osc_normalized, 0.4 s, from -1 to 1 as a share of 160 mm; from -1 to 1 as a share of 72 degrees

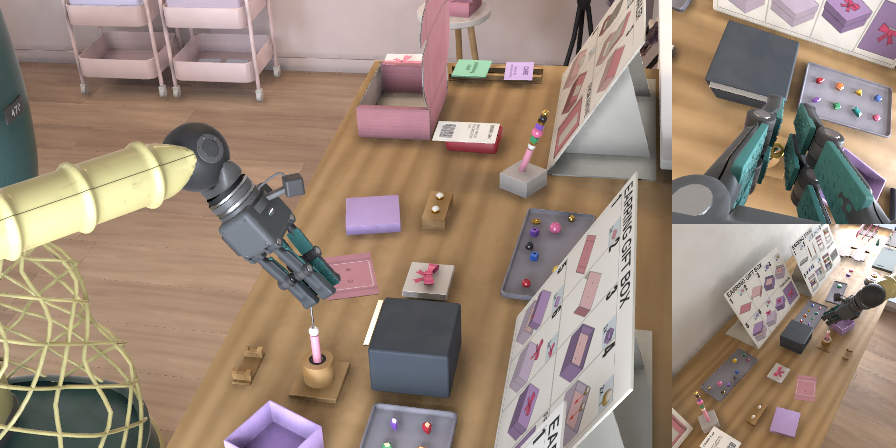R 769 -323 172, 60 -4 -80, -7 -100 0, 13. Camera 1055 -1343 945, -20 82 -54, 98 19 -8

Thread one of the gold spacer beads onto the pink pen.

[0.002, 0.000, -0.222, 0.000, 0.000, 0.000, 0.85]
